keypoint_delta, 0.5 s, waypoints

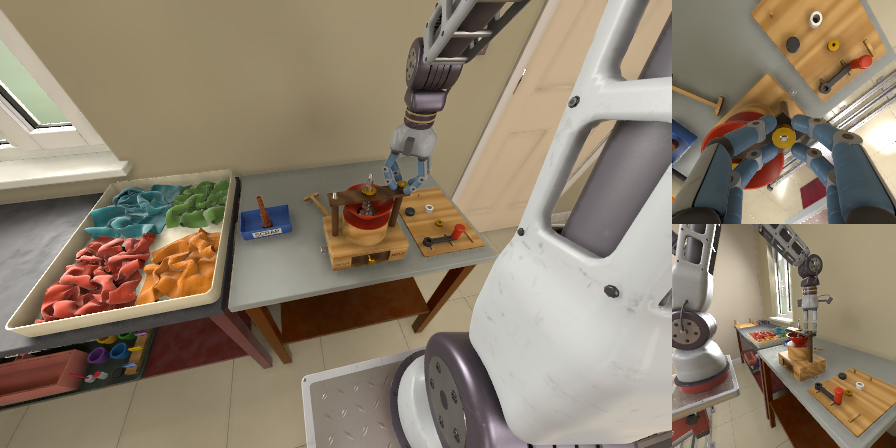R 169 353 472, 1 100 0, 88 -1 -48, 15, tips 19 -15 147, 18 16 146, -18 16 147, -18 -16 147. Camera 583, 0 73 68, 100 0 0

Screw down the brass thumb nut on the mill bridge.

R501499500504499464492500535t500500500i500500500m500500500r500500500
